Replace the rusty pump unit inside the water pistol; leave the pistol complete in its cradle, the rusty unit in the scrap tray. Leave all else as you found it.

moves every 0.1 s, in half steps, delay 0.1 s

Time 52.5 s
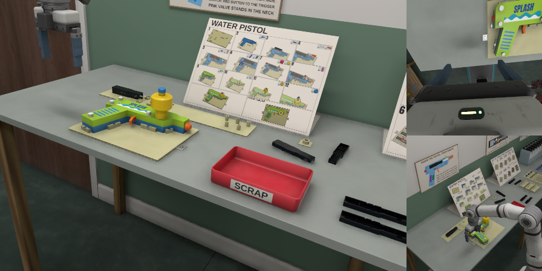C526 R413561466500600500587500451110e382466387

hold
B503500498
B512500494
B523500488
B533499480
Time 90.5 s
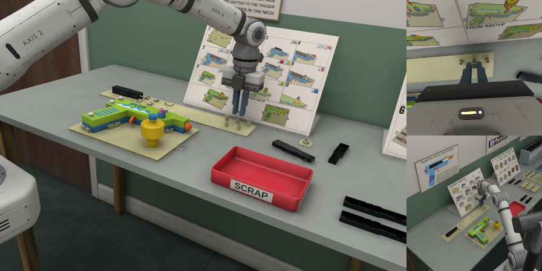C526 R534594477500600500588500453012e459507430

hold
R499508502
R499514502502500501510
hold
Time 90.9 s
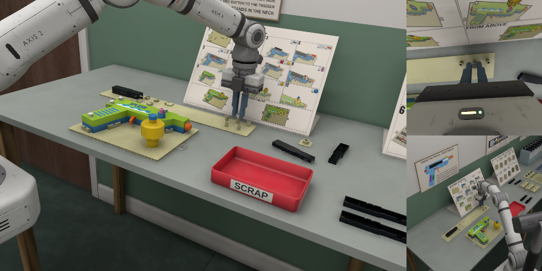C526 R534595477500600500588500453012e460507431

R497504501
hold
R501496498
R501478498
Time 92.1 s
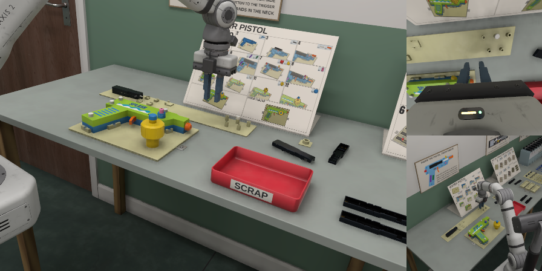C526 R508582471500600501588500453022e439484422

R403490478499500502500
R402490479
R406494481
R427518484
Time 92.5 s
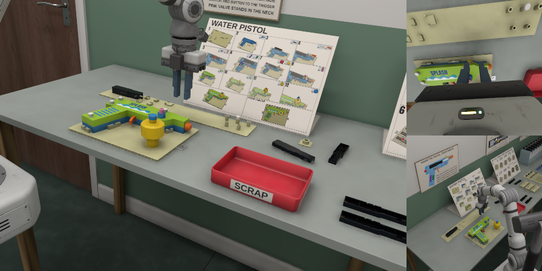C526 R487580467500600500588500453022e425474416

R456544490
R481550497
R494540499
R498522499
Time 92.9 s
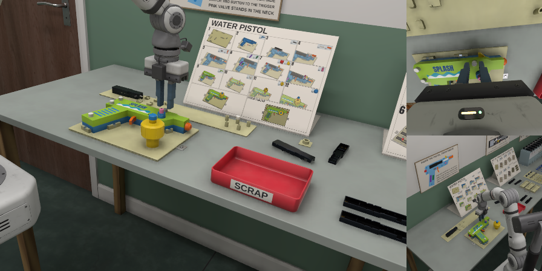C526 R481590465500600500588500453022e425474417

hold
hold
R500498500500500500478
hold
hold
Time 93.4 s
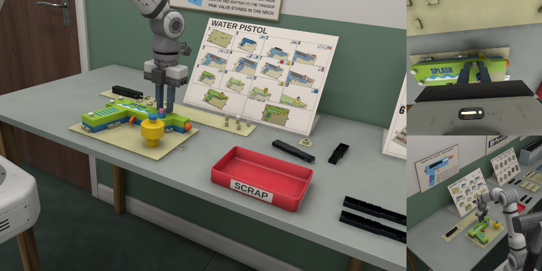C526 R481590465500600500588500453022e425475418

hold
R500500500
hold
hold
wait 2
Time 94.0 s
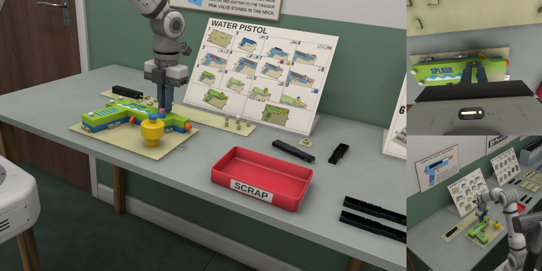C526 R481590465500600500588500453012e425475418

hold
R500502500
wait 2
R500478500
R504454500
R526440503
R554444506
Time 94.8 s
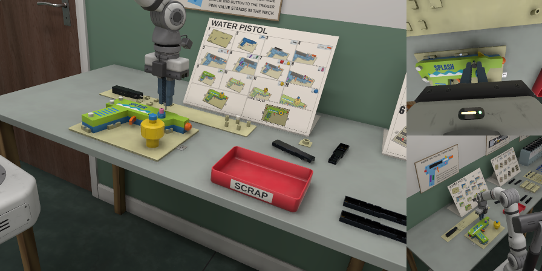C526 R483582465500600500588500453012e423473416

R581470509
R595496513
R604510513
R607510512
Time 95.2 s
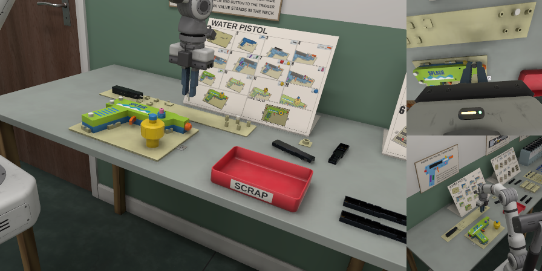C526 R503578468499600500588501453012e435480420

R605508511
R604508513
R604510513
R604512513
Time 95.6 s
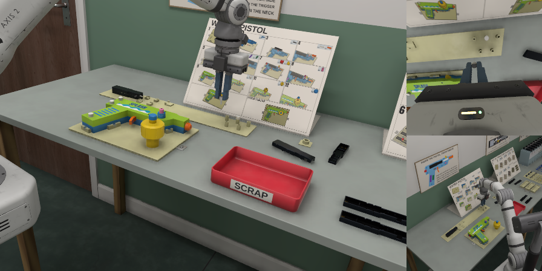C526 R526580471499600500589501453012e451494425

R594526512
R577540509
R545546506
R515544501
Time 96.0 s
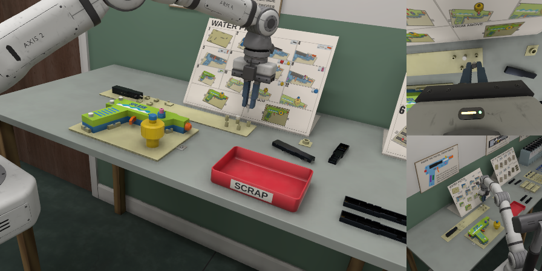C526 R542588473499600500588501453012e463511428

R500536500
R498530499
R498518499
hold
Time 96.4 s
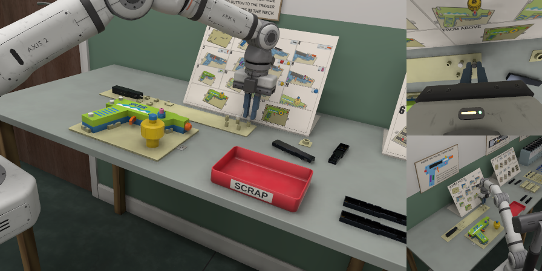C526 R542594473500600500588500453012e464512429

hold
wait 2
R500506500
R500512500500500500510
R500512500
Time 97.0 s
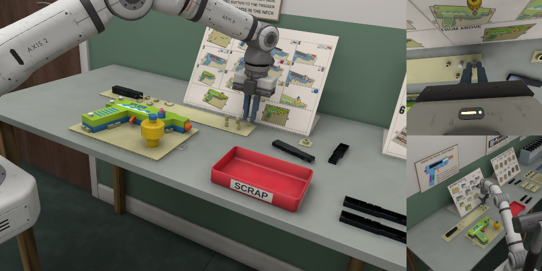C526 R542595473500600500588500453012e464513429

hold
hold
R500496500
R500474500
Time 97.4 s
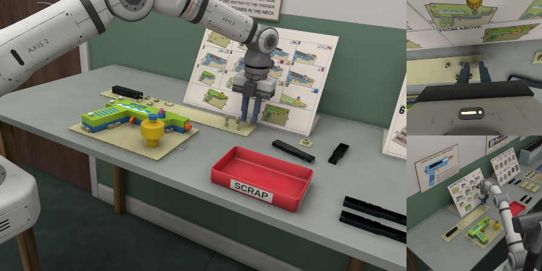C526 R542596473500600500588500453022e464513429

R493452501
R464442503
R435446506
R411464509
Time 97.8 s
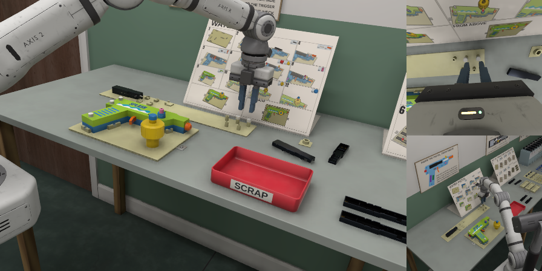C526 R535585474500600500588500453022e458503428

R398482509
R392492510
R392492510
R392494510
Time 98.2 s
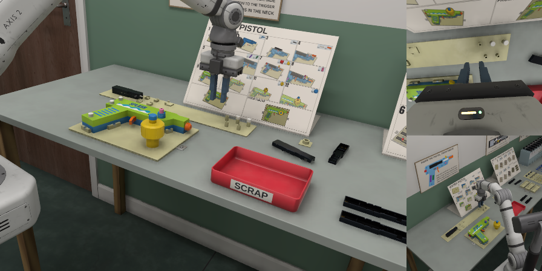C526 R512583476500600500588500453022e443488426

R392494510
R392492510
R394492511
R394494511
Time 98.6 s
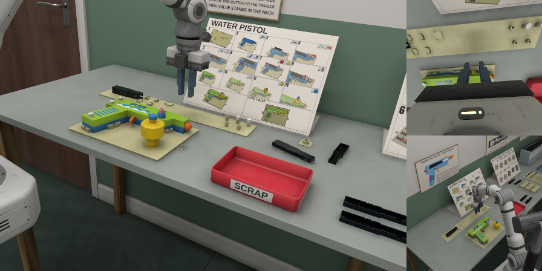C526 R489581478500600500588500453022e429478423

R394494511
R393492509
R393492509
R394494511
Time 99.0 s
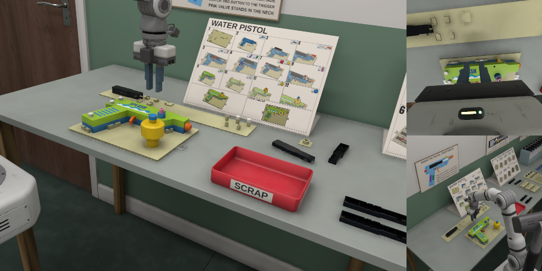C526 R466580480500600500588500453022e416472420

R399498511
R417520508
R441542505
R471550503
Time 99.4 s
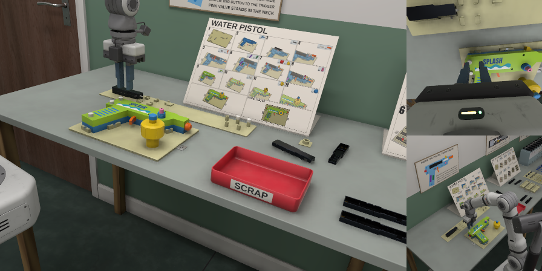C526 R448584481500600500588500453022e409470419

R490542502
R500524500
hold
hold
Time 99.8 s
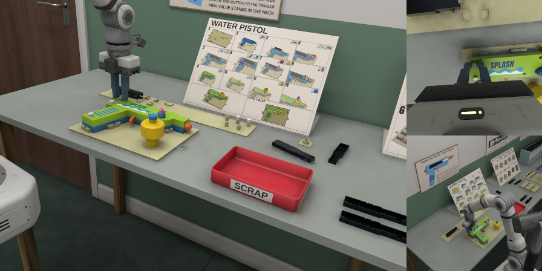C526 R447590481500600500588500453022e410471422

R500500500500500500478
hold
hold
hold
hold
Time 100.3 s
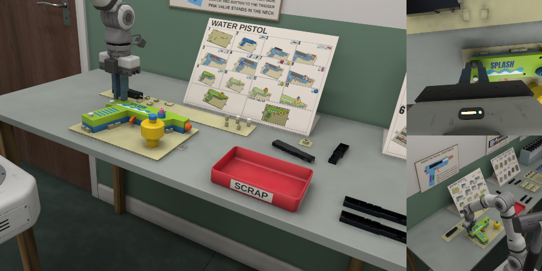C526 R447590482500600500588500453013e410471422

hold
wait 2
R500472500
R504446500
R530434498
